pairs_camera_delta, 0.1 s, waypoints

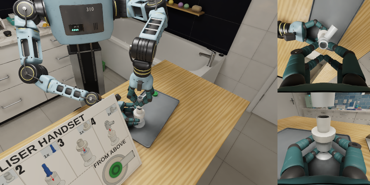R -4 115 776, 92 38 -5, -30 63 -72, 35, tips 18 -25 131, 19 26 130, -19 17 129, -19 -17 129. L 4 32 674, -5 74 67, 98 16 -9, 19, tips 19 16 131, 19 -19 131, -19 -7 128, -19 7 128. Base. Camera 641, 6 -74 -67

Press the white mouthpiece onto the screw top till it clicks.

R: position x=+0 y=+1 z=+0 rotation rx=-0.1 ry=-0.3 rz=-0.3 grip=-15 thumb thumb_x=+0 thumb_y=+17 thumb_z=-5 index index_x=+0 index_y=-26 index_z=-9 middle middle_x=+1 middle_y=-11 middle_z=-4 ring ring_x=+1 ring_y=+12 ring_z=-4 | L: position x=+0 y=+4 z=+4 rotation rx=+0.0 ry=-1.2 rz=-0.5 grip=-15 thumb thumb_x=+0 thumb_y=-8 thumb_z=-3 index index_x=+0 index_y=+13 index_z=-5 middle middle_x=+0 middle_y=+3 middle_z=-1 ring ring_x=+0 ring_y=-3 ring_z=-1 | base forward=+0 left=+0 turn_left=+0.0
